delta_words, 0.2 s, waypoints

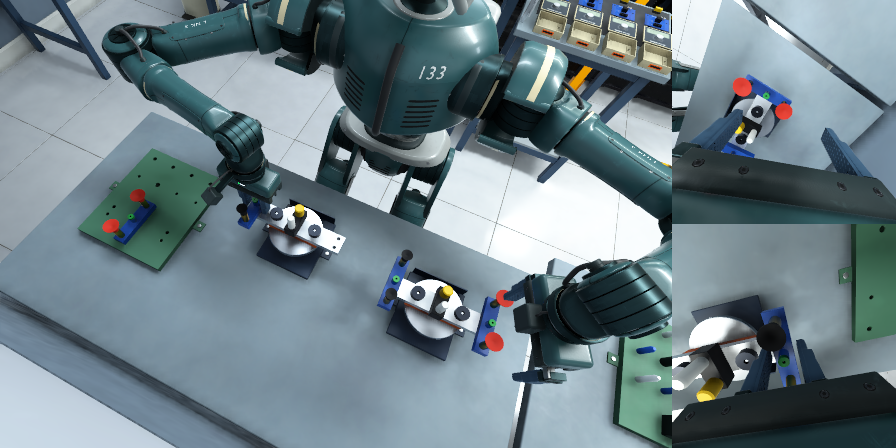R -133 658 384, -1 100 0, -90 -1 43, 35. L 310 541 97, 1 100 1, -11 1 -99, 110. Base. Camera 757, 5 89 46, 100 -6 0

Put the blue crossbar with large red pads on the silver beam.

R right 1 up 30 near 1 tipaway 1 L left 1 up 1 B499500500
